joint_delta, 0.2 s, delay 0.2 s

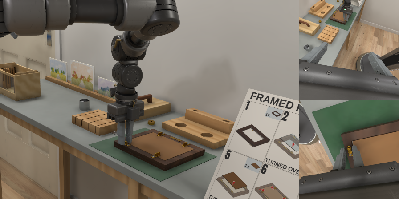R joints 92 43 -123 97 -59 -2 -105, 503 -355 34, -1 0 -100, 93 -37 -1, 19. L joints 79 46 -65 106 -61 27 -122, 506 124 303, -7 -81 -58, -98 15 -9, 110. Torso joints 765. Camera -574 -896 525, 88 38 -29, 41 -91 4

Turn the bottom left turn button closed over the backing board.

R499499499498501499499481 L500500500500500500499500
